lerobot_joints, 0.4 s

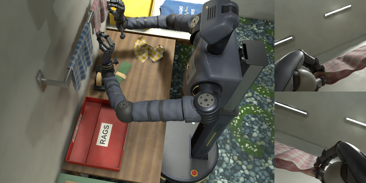R joints 27 48 -29 82 38 80 2, 551 -329 1194, 68 34 65, -70 0 72, 0, tips 15 41 122, 23 55 125, 6 56 124, -10 43 56, -22 42 51. L joints 73 4 -105 67 -102 -90 129, 565 -126 1182, 66 -42 63, 69 0 -72, 0, tips 16 -43 123, 24 -55 125, 6 -55 124, -10 -43 56, -22 -42 51. Torso joints 706. Base. Camera 316 765 2099, 3 -54 -84, -99 -10 3
{"right_j1.pos": 27.0, "right_j2.pos": 47.6, "right_j3.pos": -28.9, "right_j4.pos": 81.9, "right_j5.pos": 38.5, "right_j6.pos": 80.1, "right_j7.pos": 1.8, "right_grip.pos": 0, "right_thumb_x.pos": 15.4, "right_thumb_y.pos": 41.4, "right_thumb_z.pos": 122.4, "right_index_x.pos": 22.9, "right_index_y.pos": 55.4, "right_index_z.pos": 124.7, "right_middle_x.pos": 6.4, "right_middle_y.pos": 55.7, "right_middle_z.pos": 124.1, "right_ring_x.pos": -10.0, "right_ring_y.pos": 43.2, "right_ring_z.pos": 55.7, "right_little_x.pos": -21.7, "right_little_y.pos": 41.5, "right_little_z.pos": 51.1, "left_j1.pos": 72.8, "left_j2.pos": 3.9, "left_j3.pos": -104.9, "left_j4.pos": 67.0, "left_j5.pos": -102.2, "left_j6.pos": -90.5, "left_j7.pos": 128.9, "left_grip.pos": 0, "left_thumb_x.pos": 15.9, "left_thumb_y.pos": -43.4, "left_thumb_z.pos": 122.9, "left_index_x.pos": 23.9, "left_index_y.pos": -54.9, "left_index_z.pos": 124.6, "left_middle_x.pos": 6.0, "left_middle_y.pos": -55.0, "left_middle_z.pos": 124.4, "left_ring_x.pos": -9.8, "left_ring_y.pos": -42.6, "left_ring_z.pos": 55.7, "left_little_x.pos": -21.8, "left_little_y.pos": -41.9, "left_little_z.pos": 50.8, "t1.pos": 706.4, "forward.pos": 0.0, "left.pos": 0.0, "turn_left.pos": 0.0}

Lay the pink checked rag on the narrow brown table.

{"right_j1.pos": 17.7, "right_j2.pos": 55.3, "right_j3.pos": -25.7, "right_j4.pos": 94.3, "right_j5.pos": 45.9, "right_j6.pos": 70.0, "right_j7.pos": -0.5, "right_grip.pos": 0, "right_thumb_x.pos": 15.6, "right_thumb_y.pos": 46.3, "right_thumb_z.pos": 121.1, "right_index_x.pos": 22.3, "right_index_y.pos": 52.1, "right_index_z.pos": 123.6, "right_middle_x.pos": 6.2, "right_middle_y.pos": 53.4, "right_middle_z.pos": 123.0, "right_ring_x.pos": -9.9, "right_ring_y.pos": 42.9, "right_ring_z.pos": 55.7, "right_little_x.pos": -21.2, "right_little_y.pos": 41.1, "right_little_z.pos": 51.6, "left_j1.pos": 71.9, "left_j2.pos": 8.8, "left_j3.pos": -102.7, "left_j4.pos": 81.7, "left_j5.pos": -95.0, "left_j6.pos": -83.7, "left_j7.pos": 122.0, "left_grip.pos": 1, "left_thumb_x.pos": 15.8, "left_thumb_y.pos": -49.9, "left_thumb_z.pos": 120.8, "left_index_x.pos": 22.6, "left_index_y.pos": -50.4, "left_index_z.pos": 123.3, "left_middle_x.pos": 6.0, "left_middle_y.pos": -51.0, "left_middle_z.pos": 122.5, "left_ring_x.pos": -10.0, "left_ring_y.pos": -42.1, "left_ring_z.pos": 56.1, "left_little_x.pos": -21.1, "left_little_y.pos": -41.0, "left_little_z.pos": 51.6, "t1.pos": 706.4, "forward.pos": 0.3, "left.pos": 0.0, "turn_left.pos": 0.0}
